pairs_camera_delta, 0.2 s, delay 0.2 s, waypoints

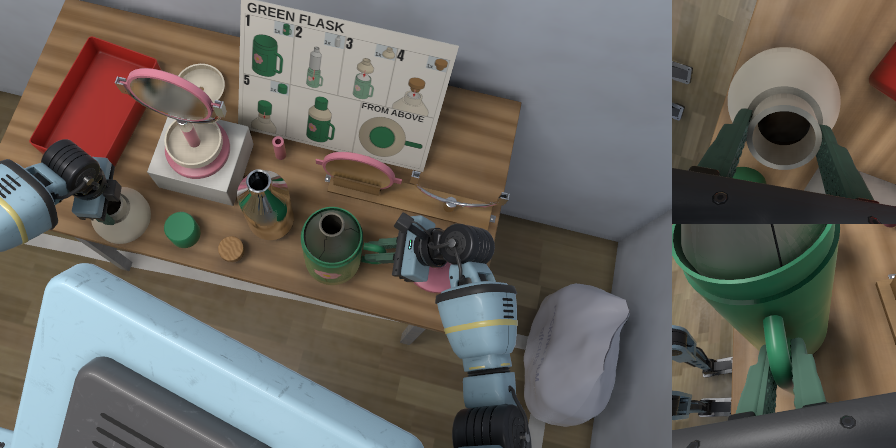R 72 53 1208, -71 8 70, 18 -94 29, 14. L -455 -38 1275, -2 29 96, 7 -95 29, 55. Base. Camera 2024, 0 -29 -96

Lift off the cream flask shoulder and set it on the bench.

R: position x=+0 y=+0 z=+0 rotation rx=-0.2 ry=-0.3 rz=+0.0 grip=-13 | L: position x=+0 y=+0 z=+0 rotation rx=+0.3 ry=-0.1 rz=-0.1 grip=+19 | base forward=+0 left=+0 turn_left=+0.0
